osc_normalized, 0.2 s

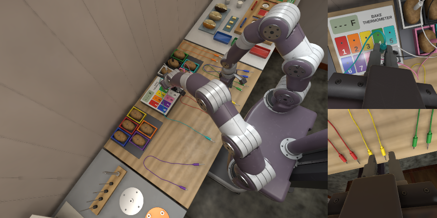R 295 -207 116, -21 2 -98, -9 -100 0, 26. L 605 -39 161, 45 -19 -87, -38 -93 1, 12. Base. Camera 247 344 1017, 30 -26 -92, -83 -54 -12

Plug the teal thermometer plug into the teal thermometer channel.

[0.000, 0.000, 0.000, 0.000, 0.000, 0.000, 0.46, -0.004, -0.006, 0.001, 0.000, 0.000, 0.000, 1.00, 0.000, 0.000, 0.000]
